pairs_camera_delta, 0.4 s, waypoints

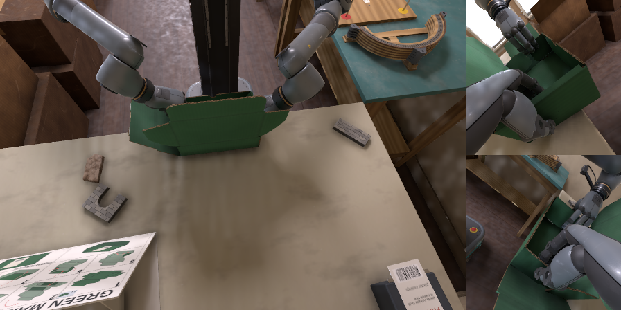R -172 -122 806, -1 46 89, 99 -11 7, 0, tips 17 36 123, 24 51 124, 6 50 124, -13 48 121. L 57 -96 823, -10 47 88, 99 -7 15, 34, tips 17 -25 123, 26 -75 124, 6 -76 125, -15 -75 121. Base. Camera 1520, 1 -46 -89

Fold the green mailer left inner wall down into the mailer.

R: position x=-1 y=+1 z=+2 rotation rx=-0.3 ry=+0.1 rz=+0.3 thumb thumb_x=+2 thumb_y=+17 thumb_z=-7 index index_x=+0 index_y=-6 index_z=-2 middle middle_x=+0 middle_y=-6 middle_z=-3 ring ring_x=+0 ring_y=-2 ring_z=-1 | L: position x=+4 y=+2 z=+5 rotation rx=+0.6 ry=+1.6 rz=-0.8 grip=-19 thumb thumb_x=+1 thumb_y=-13 thumb_z=-3 index index_x=-1 index_y=+9 index_z=-1 middle middle_x=+0 middle_y=+5 middle_z=-1 ring ring_x=+0 ring_y=+2 ring_z=+0 | base forward=+0 left=+0 turn_left=+0.0
